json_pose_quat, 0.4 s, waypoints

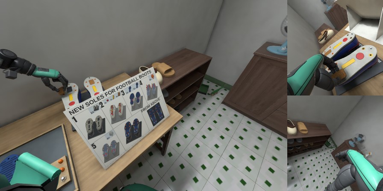R 480 -335 551, 0 0 -100, 100 0 0, 96, tips 15 -12 123, 21 106 124, 4 106 125, -13 107 122, -28 104 102. L 399 629 169, -2 1 -100, -78 62 2, 16, tips 15 -32 124, 24 -62 125, 6 -63 125, -10 -43 56, -22 -41 51. Base. Head 20 39. Camera 126 29 558, 66 27 -70, 34 -94 -4
{"right": {"position": [0.480, -0.335, 0.551], "rotation": [0.001, -0.706, -0.708, 0.001], "gripper": 0.096, "thumb": [0.015, -0.012, 0.123], "index": [0.021, 0.106, 0.124], "middle": [0.004, 0.106, 0.125], "ring": [-0.013, 0.107, 0.122], "little": [-0.028, 0.104, 0.102]}, "left": {"position": [0.399, 0.629, 0.169], "rotation": [0.007, 0.436, -0.900, -0.007], "gripper": 0.016, "thumb": [0.015, -0.032, 0.124], "index": [0.024, -0.062, 0.125], "middle": [0.006, -0.063, 0.125], "ring": [-0.010, -0.043, 0.056], "little": [-0.022, -0.041, 0.051]}, "base": [0.000, 0.000, 0.000], "head": [0.349, 0.681]}

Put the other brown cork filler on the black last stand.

{"right": {"rotation": [0.002, -0.706, -0.708, 0.001]}, "left": {"position": [0.443, 0.633, 0.158], "rotation": [0.003, 0.432, -0.902, -0.011], "gripper": 0.001, "thumb": [0.018, -0.046, 0.120], "index": [0.023, -0.057, 0.124], "middle": [0.006, -0.057, 0.123], "little": [-0.021, -0.041, 0.051]}}
